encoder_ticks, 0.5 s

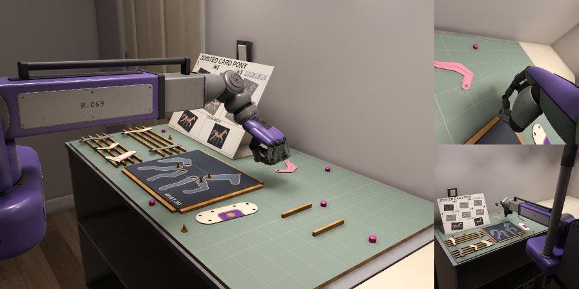R joints -16 87 94 -35 -73 72, 687 79 55, 1 -1 -100, 64 -77 1, 0, tips 17 36 105, 20 57 104, 7 32 73, -8 29 66, -17 31 59. Torso joints 697. Base. Camera 172 -757 452, 38 86 -33, 91 -40 0
1870,3035,94,1644,1220,2873,0,17,36,105,20,57,104,7,32,73,-8,29,66,-17,31,59,697,0,0,2048

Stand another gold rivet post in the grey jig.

1694,3032,47,1624,1095,3043,0,18,40,102,20,53,101,7,32,73,-8,30,65,-16,31,60,697,0,0,2048
